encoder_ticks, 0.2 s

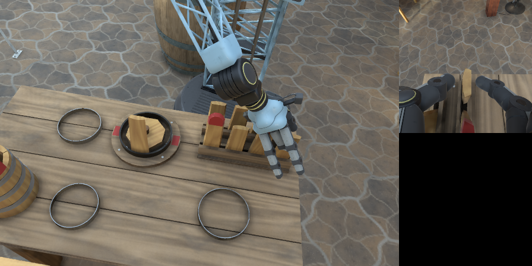R joints 24 68 52 105 -6 31 1, 616 338 942, -24 67 -70, 97 24 -10, 33, tips 0 -30 176, 30 123 159, 0 27 178, -30 125 157. Torso joints 621. Base. Camera 1201 246 1630, -56 -18 -81, -39 92 7
2324,2819,2642,3245,1983,2405,2056,33,0,-30,176,30,123,159,0,27,178,-30,125,157,621,0,0,2048

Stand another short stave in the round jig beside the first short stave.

2318,2827,2634,3240,1979,2400,2053,34,0,-30,175,30,125,157,0,28,178,-30,124,157,621,0,0,2048
